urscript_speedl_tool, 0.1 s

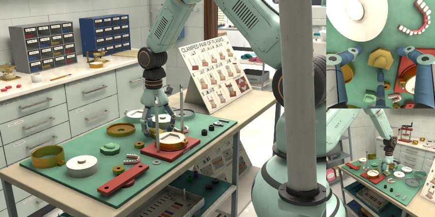R -44 463 1145, -1 100 0, 41 0 -91, 79, tips 0 -50 147, 40 23 146, -40 23 146. Base. Camera 499, -1 32 95, 100 4 0

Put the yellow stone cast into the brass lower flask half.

speedl(in_tool([0.000, 0.002, 0.014, 0.00, 0.00, 0.00]), a=5)
rq_move(126)
set_thumb([0.000, 0.033, 0.000])
set_index([-0.032, -0.017, 0.000])
set_middle([0.030, -0.017, 0.000])
set_base([0.000, 0.000, 0.00])
